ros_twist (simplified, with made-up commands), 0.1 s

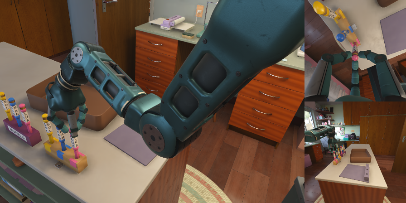R 492 -170 168, 0 0 -100, -97 -25 0, 19, tips 0 -19 151, 16 9 152, -14 8 151. Base. Camera 158 244 614, 20 -80 -56, -96 -28 6

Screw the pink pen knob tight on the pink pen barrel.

twist: {linear: {x: 0.001, y: -0.003, z: 0.002}, angular: {x: -0.01, y: 0.00, z: 2.09}}
gripper: {position: 0.022}
thumb: {thumb_x: 0.000, thumb_y: 0.000, thumb_z: 0.000}
index: {index_x: 0.000, index_y: 0.000, index_z: 0.000}
middle: {middle_x: -0.014, middle_y: 0.011, middle_z: 0.006}
cmd_vel: {linear: {x: 0.000, y: 0.000}, angular: {z: 0.00}}
